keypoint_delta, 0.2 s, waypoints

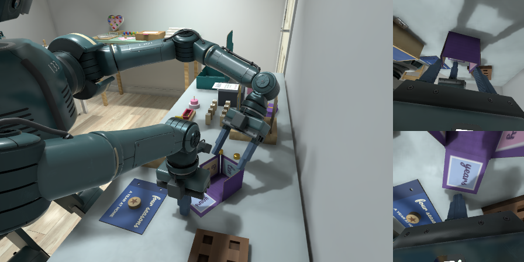R -35 458 408, 0 100 0, 92 0 -39, 0. L 77 384 511, -48 77 -43, 67 0 -74, 76. Base. Camera 470, -1 51 86, 100 2 0

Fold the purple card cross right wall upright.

R506502504502500504502500504 L500505500500499499501499499 B500500500
